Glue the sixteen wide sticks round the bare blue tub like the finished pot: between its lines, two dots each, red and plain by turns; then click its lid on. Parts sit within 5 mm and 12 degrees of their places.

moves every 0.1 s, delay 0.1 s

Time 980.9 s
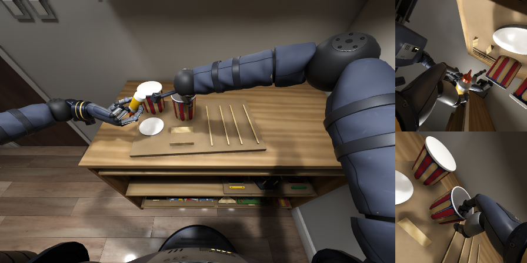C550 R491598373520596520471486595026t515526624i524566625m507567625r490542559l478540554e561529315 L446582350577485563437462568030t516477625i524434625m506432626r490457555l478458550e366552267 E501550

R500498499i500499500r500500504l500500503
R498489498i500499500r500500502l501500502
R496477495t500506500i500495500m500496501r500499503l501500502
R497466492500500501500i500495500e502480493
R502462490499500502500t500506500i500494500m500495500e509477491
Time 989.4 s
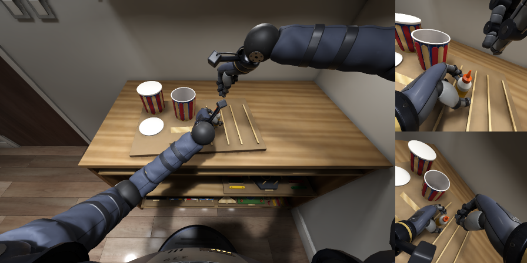C550 R523578363501600500469500595000t515542624i524550625m507551625r490541560l479540555e601524299 L519614366560565547561501420057t515489625i524418625m506417626r490460566l478461560e444619285 E501550

L484482488
L478471483e480493508
L475464482e474486516
L472462488e472480520
L469463495e471478520
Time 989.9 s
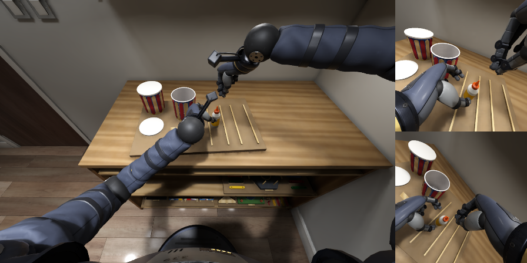C550 R523578363501600500469500595000t515542624i524550625m507551625r490541560l479540555e601524299 L511602359560565547561501421057t515489625i524418625m506417626r490460566l478461560e436616288 E501550

L462468498e469482512
L456474498
L452476497
L452476497499501501500t500504500i499495500m500495500
L453478497499501502500t500513500i499487500m500487500e465486495
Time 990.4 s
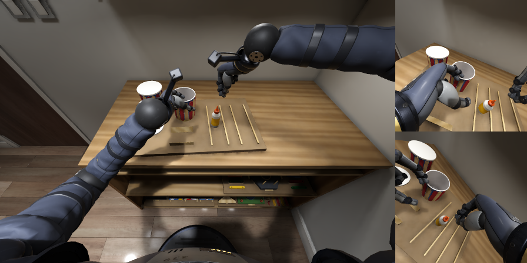C550 R523578363501600500469500595000t515542624i524550625m507551625r490541560l479540555e601524299 L489586357560565547561501421057t515489625i524418625m506417626r490460566l478461560e419609292 E501550

L452480497498501504500t500520499i500480500m500480500e464483495
L451484497494501509500t500518498i500484499m500482499e466478498
L453489496491503514500i500491498e470473502
L460497496488504519500e476472505
L467503497486504521500e477467507
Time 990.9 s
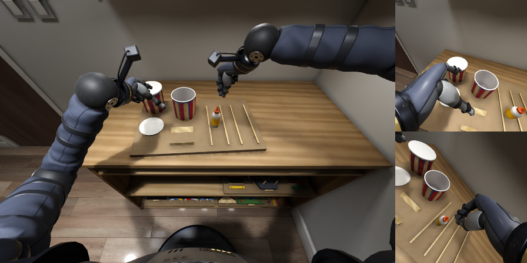C550 R523578363501600500469500595000t515542624i524550625m507551625r490541560l479540555e601524299 L462577355553576539558502418096t515511623i524396625m507395625r490460566l478461560e400598290 E501550

L470505497486504522500e476460506
L471506496486504522500e475457503
L471506496486504522500e479458502
L472506497486504521500e483463501
L478505497489503516500e490470501
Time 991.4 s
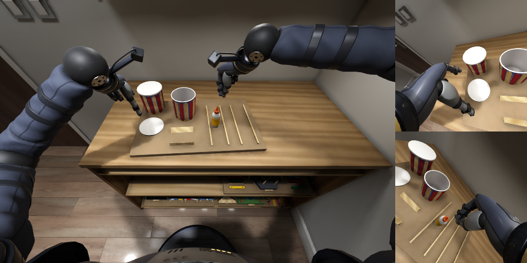C550 R523578363501600501469500595000t515542624i524550625m507551625r490541560l479540555e601524299 L442581352514598510550501413096t515512623i524395625m507394625r490460566l478461560e388578293 E501550

L485504498492502512500e493479500
L492502499e497489500
L498500500499501502500
L500500500
hold
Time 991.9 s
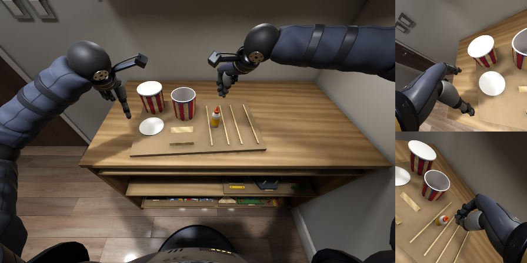C550 R523578363501600500469500595000t515542624i524550625m507551625r490541560l479540555e601524299 L436582351500600500547500412096t515512623i524395625m507394625r490460566l478461560e384568293 E501550

hold
Lt500503499i500495498m500498500r500500501
Lt499511495i499486493m499492496r499498514l501502506
Lt499518490i498477486m498484490r496476541l499494529
Lt501519486i498481486m498483487r494436544l494459544
Lt503513489i499486488r498414519l489422522
Lt501507493i499496493m499491492r500437496l491425492
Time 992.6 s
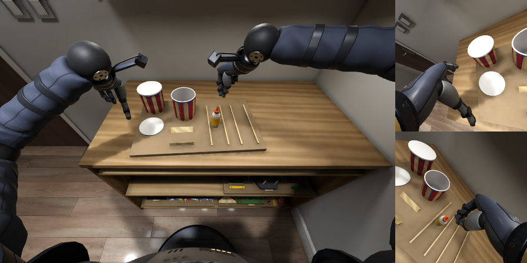C550 R523578363501600500469500595000t515542624i524550625m507551625r490541560l479540555e601524299 L436582351500600500547500412096t514527616i522379617m505381618r488448599l479460582e384568293 E501550

Lt498502497i500497496r503472489l498461482
Lr501492495l502489490
L500501500500499500500t500497503i500504504m500504504r501503504l503501502
L501504502500494500500t501489509i500512510m500512510r500511509l503507507e503496504
R501500500499500501500 L502509505500489500500t501489509i500513510m500512510r500512509l501504504e505493507
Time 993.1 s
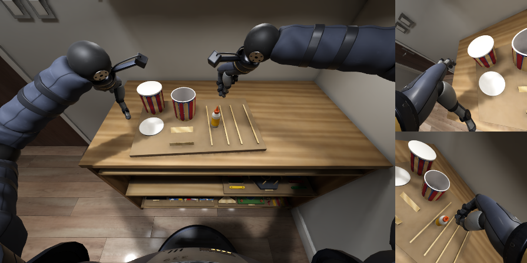C550 R523578363501600500469500595000t515542624i524550625m507551625r490541560l479540555e601524299 L436582351500600500547500412096t514535607i521371608m504371609r487371606l470379588e384568293 E501550

L503512508500484500500t500491507i500507505m500505504r500506504l501504503e507491510
L504516509500480500500t500498503r500503502l500502502e510485513
L504517510500478500500t500502498i500503501m500501500r500501501e509479513
L503517510500478500500t500502498i500501501m500503502e510478513
L503517510500478500500t500499500e513479514
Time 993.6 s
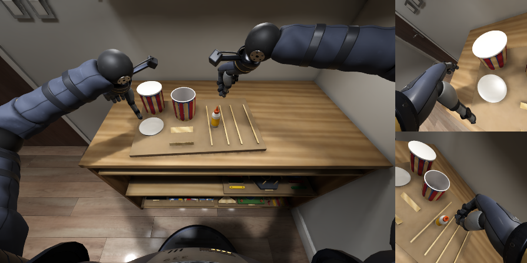C550 R523578363500600500469500595000t515542624i524550625m507551625r490541560l479540555e601524299 L437590355500600499572500431096t515525617i521384618m504381617r488383615l472386595e388561298 E501550

L503517511500478500500m500501500e515484514
L504516511501478500500t500495502i500503501m500502500e517488514
L504517510501479500500t500499501i500500499m500500501e519491514
L505521510500479500500i500499499m500499500e522495515
L507525509500480500500m500499500e524501515
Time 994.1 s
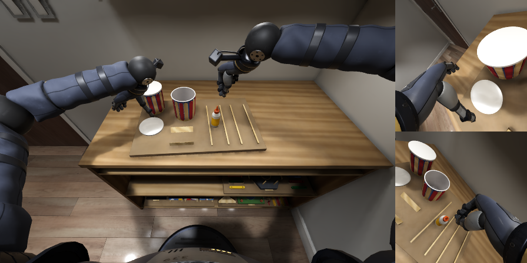C550 R523578363500600500469500595000t515542624i524550625m507551625r490541560l479540555e601524299 L439599360500600500594500466096t515522618i521386619m504384619r488383615l472386595e397553306 E501550

L512533507500485500500e524501514
L515538504500492500500e522497512
L513533502e518499509
L509522501e512498506
L505512499e505498502
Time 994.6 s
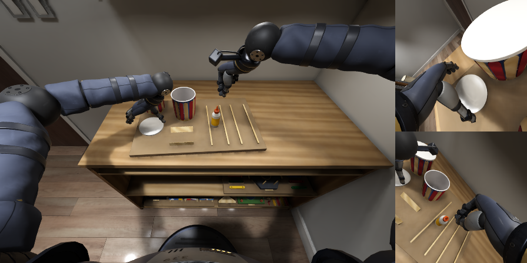C550 R523578363500600500469500595000t515542624i524550625m507551625r490541560l479540555e601524299 L445616364500600500599500489096t515523618i521384618m504383619r488383615l472386595e409553313 E501550

hold
hold
hold
hold
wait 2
L500506501500500501500
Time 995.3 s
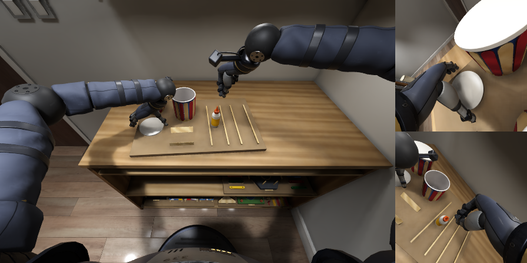C550 R523579363500600500469500595000t515542624i524550625m507551625r490541560l479540555e601524299 L447620364500600500599500488096t515523618i521384618m504383619r488383615l472386595e410552313 E501550

L499512501500500503500
L493510501
L487505501
L483502501
L483501501
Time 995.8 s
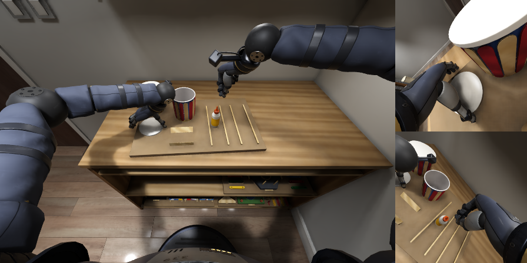C550 R523579363500600500469500595000t515542624i524550625m507551625r490541560l479540555e601524299 L443623364497600500599503488096t515523618i521384618m504383619r488383615l472386595e410554313 E501550

L489501501500500499500
L496502501500499498500t500499499
L500501501500500498500
L500500500
L500500500500500500500
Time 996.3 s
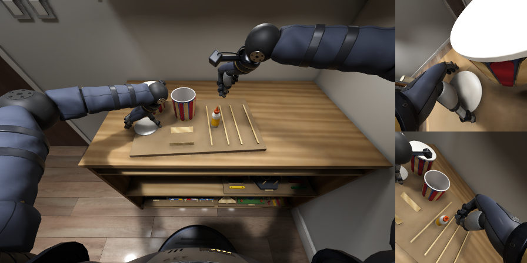C550 R523579363500600500469500595000t515542624i524550625m507551625r490541560l479540555e601524299 L439624365500600500599500489096t515523617i521384618m504383619r488383615l472386595e406555311 E501550

Lt500498502i500503503m500505503r500504503l500504503
Lt500496503i500504503r500505503l500505504
Li500507504m500505503r500506503
Lt500496502i500508504m500505503r500506503l500504503
Lm500505503l500507505
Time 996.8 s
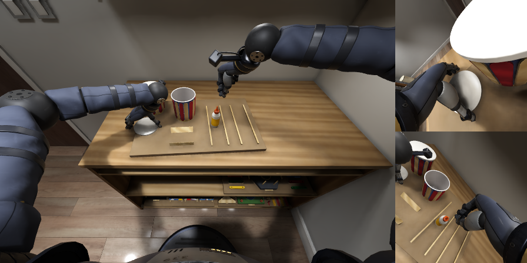C550 R523579363500600500469500595000t515542624i524550625m507551625r490541560l479540555e601524299 L439624365500600500599500489096t515521618i521388621m504388622r488388618l472391599e406555311 E501550

Li500506503m500505502r500504502
Lt500494503m500506501r500504501
Li500499500m500505500r500504501
Lt500499500m500501500r500506500
Lt500494502i500502501l500502501
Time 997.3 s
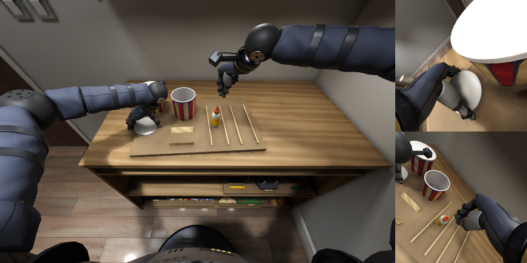C550 R523578363500600500469500595000t515542624i524550625m507551625r490541560l479540555e601524299 L439624365500600500599500489096t515519620i521394624m504395625r488395621l472398603e406555311 E501550

Lm500501501
L499500500t500493502m500503501
L499498499
L499497500t499495501i500503501r500502501
L500493500
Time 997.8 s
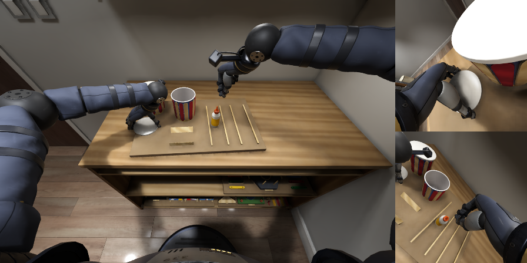C550 R523579363500600500469500595000t515542624i524550625m507551625r490541560l479540555e601524299 L439623365500600500599500489096t516517621i521393624m504394625r488399621l472400604e406554311 E501550

L501481500e499488500
L502469500e500481500
L508458499r500501500e505467501
L515451498e511456501
L520447499e518449500
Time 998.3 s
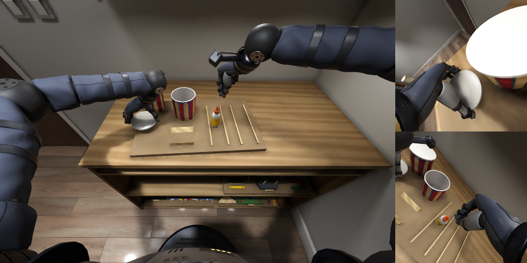C550 R523578363500600499469500595000t515542624i524550625m507551625r490541560l479540555e601524299 L440611365500600500599500489096t515517620i521394624m504394625r487399622l472400604e406545311 E501550

L522450500500502500500e521451498
L527457504500507500500e522465499
L531466510500512500500e521484503
L531481515499516500500
L529493517499518500500
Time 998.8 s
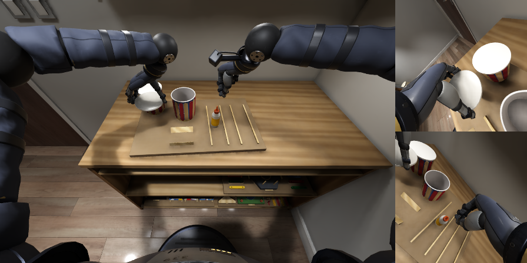C550 R523578363500600500469500595000t515542624i524550625m507551625r490541560l479540555e601524299 L452588366500600500598500481096t515517620i521394624m504394625r487399622l472400604e417525312 E501550

L527499517500519500500
L527500517501520500500
L527500517501519500500
L528500518500519500500
L529502519500519499500e518502504
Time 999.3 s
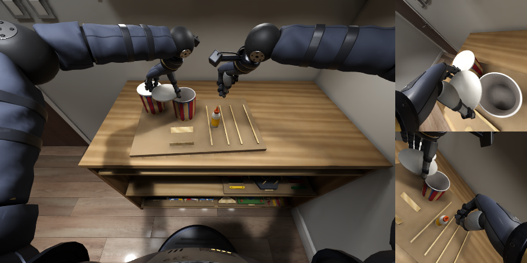C550 R523578363500600500469500595000t515542624i524550625m507551625r490541560l479540555e601524299 L469584376499600500584500446096t515517620i521394624m504394625r487399622l472400604e426526315 E501550

L530506518501517499500
L525511515501510500500
L519515511501504500500
L510511506
hold
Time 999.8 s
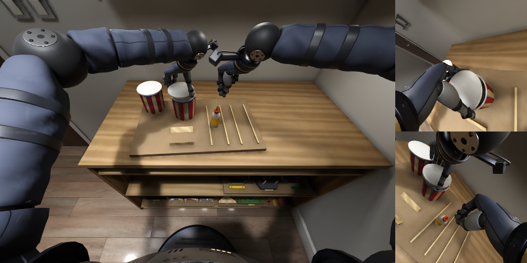C550 R523578363500600500469500595000t515542624i524550625m507551625r490541560l479540555e601524299 L482588384499600499569500428096t515517620i521394624m504394625r487399622l472400604e437529317 E501550

hold
L500499499
hold
hold
hold
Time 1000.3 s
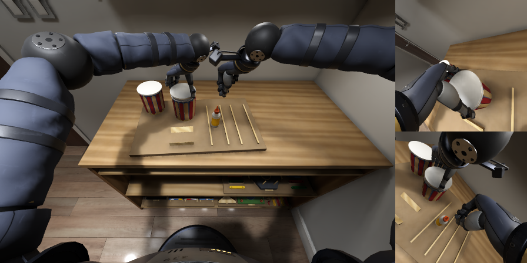C550 R523578363500600500469500595000t515542624i524550625m507551625r490541560l479540555e601524299 L484589385500600500569500427096t515517620i521394624m504394625r487399622l472400604e438530317 E501550

hold
L499506499499500499500
L499511499498500499500t499497501i500503501m500503500r501501500
L500509500t500499500i500501500m500501500
Lt500501500i500499500m500499500r500499500l500499499
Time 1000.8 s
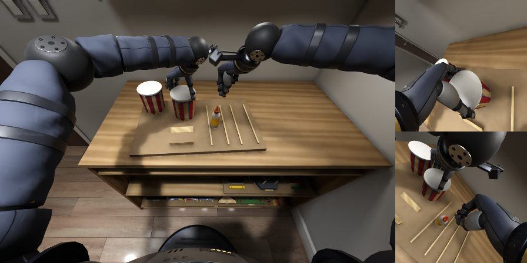C550 R523578363500600500469500595000t515542624i524550625m507551625r490541560l479540555e601524299 L484592385501600498569498427096t515517620i521394624m504394625r488399621l472400604e437532318 E501550

Lt500502499i500498499m500498499r499497500l500498498
Lt500503498i500496498m500496498l500496498
Lt500504497i500495497m500495497r500496500l500495497
Lt497503498i500492495m500492495r500488495l500492495
Lt500501499i500494496l500492494
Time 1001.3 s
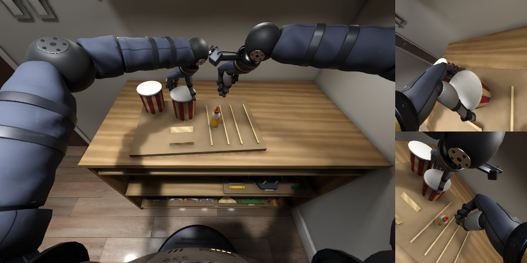C550 R523578363500600500469500595000t515542624i524550625m507551625r490541560l479540555e601524299 L484593385501600498569498427096t516521618i521390622m504390623r487395621l472395602e438532318 E501550

Lr500491495l500494495
Lt501500500l500497497
L499498499t500503499i500496497m500495497r500494496l500494495
L498488499t499511493i500487490m500487490r501491493l499491491
L495477497t499513490i500487490m500487490r500488490l498491491
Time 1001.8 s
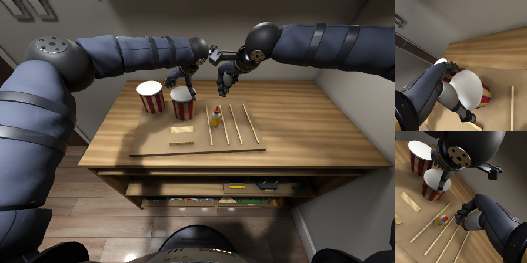C550 R523578363500600500469500595000t515542624i524550625m507551625r490541560l479540555e601524299 L484592385501600498569498427096t515524617i521381616m504381617r487380614l471384593e437532318 E501550

L483474489500503500500t499509491m500492493r500492493l498493492e477481492
L469478481500505500500t501504495r500495496e459479487
L460483476500506500500
L457486475500506500500r500499499
L458487475500506500500
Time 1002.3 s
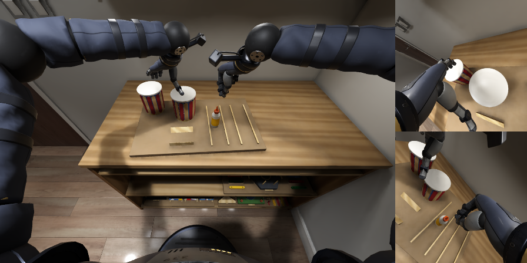C550 R523578363500600500469500595000t515542624i524550625m507551625r490541560l479540555e601524299 L470581376500600499563499422096t515536606i521370607m504370608r488369605l469375583e422524313 E501550

R498500501 L459487475500507500500
R489501506 L459487475500507500500e454495471
R477502512 L458487475499506500500e457496468
R464503518 L457488476499506500500
R456503522 L460488477500506500500
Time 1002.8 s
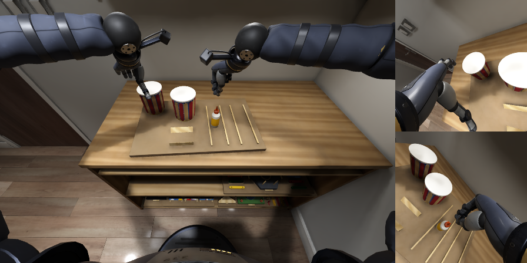C550 R516579367500600499469501595000t515542624i523550625m507551625r490541560l479540555e596524302 L447574363501600499553499415096t515536606i521370607m504370608r487369604l469375583e395521298 E501550

R454503524501500500500 L468490482500505501500
R455505524e451504518 L478493487500503501500
R456508524501500500500e450506515 L490496493
R459511522e452512513
R468514517e463514509 L500501500499500500500
